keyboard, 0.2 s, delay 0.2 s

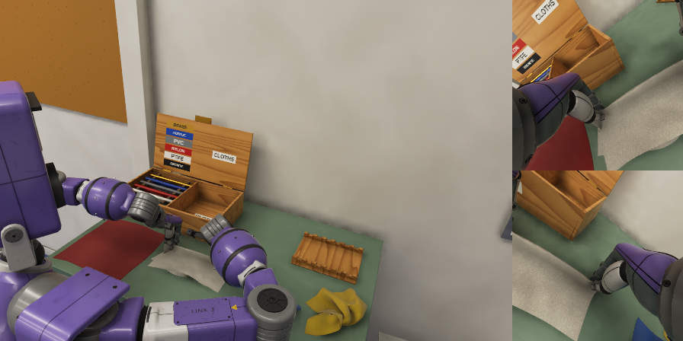R -35 753 840, 0 100 0, 39 0 92, 0, tips 14 39 125, 22 51 126, 4 51 125, -13 47 122. L -222 757 919, -1 100 -1, -40 -1 -92, 0, tips 15 -38 125, 20 -52 126, 3 -49 126, -13 -47 122. Base. Camera 787, 3 46 89, 100 -6 0

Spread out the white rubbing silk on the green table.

R> f1 L> f1
